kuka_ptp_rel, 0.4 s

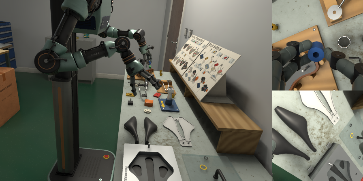R joints -28 26 143 7 -81 53, 380 -297 208, 55 -11 -83, 68 -51 52, 126, tips 0 -75 146, 12 74 147, -12 74 147. L joints -21 50 126 24 -78 96, 414 409 171, 41 20 -89, -30 -89 -34, 15, tips 0 16 145, 12 -16 147, -12 -15 146. Torso joints 858. Base. Camera 337 -1183 557, 0 93 -38, 100 4 9

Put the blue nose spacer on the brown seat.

R: PTP_REL {A1 0.02, A2 0.58, A3 -0.20, A4 0.35, A5 0.22, A6 0.46}
L: PTP_REL {A1 0.28, A2 -0.57, A3 0.06, A4 -0.30, A5 -0.47, A6 -0.40}
L: GRIP(0.6)
SET_base({forward 5.4, left 30.5, turn_left 2.45})
